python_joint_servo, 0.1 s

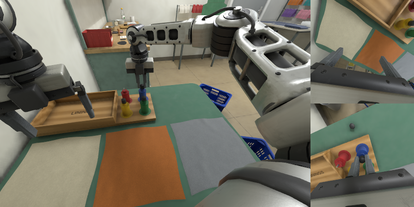R joints 105 29 -112 68 -73 82 60, 557 -203 104, 0 0 -100, -42 -91 0, 17. L joints 150 13 -136 109 -34 61 -125, 370 70 195, 0 0 -100, 0 -100 0, 110. Torso joints 329. Base. Head -28 42. Camera 114 -39 409, 66 -35 -67, -47 -88 0
right.servo_j([1.833, 0.509, -1.946, 1.184, -1.267, 1.436, 1.041])
right.gripper.move(0.017)
left.servo_j([2.613, 0.227, -2.372, 1.896, -0.596, 1.064, -2.188])
left.gripper.move(0.110)
torso.move(0.329)
base.move(0.000, 0.000, 0.000)
head.move(-0.488, 0.734)

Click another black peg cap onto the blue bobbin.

right.servo_j([1.822, 0.508, -1.949, 1.182, -1.272, 1.426, 1.040])
right.gripper.move(0.000)
left.servo_j([2.611, 0.226, -2.373, 1.893, -0.596, 1.065, -2.189])
head.move(-0.485, 0.737)
